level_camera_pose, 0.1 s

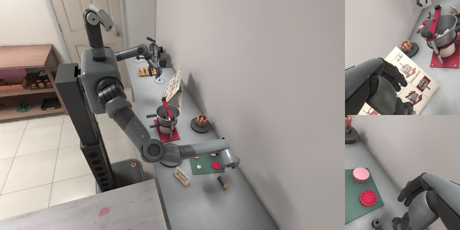R 381 860 519, 0 100 0, 77 0 64, 33, tips 17 22 123, 26 71 124, 6 72 125, -15 71 121. L -91 736 1244, 0 100 0, -91 0 42, 32, tips 17 -22 123, 26 -71 124, 6 -71 124, -15 -72 121. Base. Camera 1023, 6 68 73, 100 -8 0
R595715380500600500577500564033t500500500i500500500m500500500r500500500 L477684561500600500409500542032t500500500i500500500m500500500r500500500 B500500500

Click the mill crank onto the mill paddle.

R595716380500600500577500564033 L477685561500600500409500542032i500501500
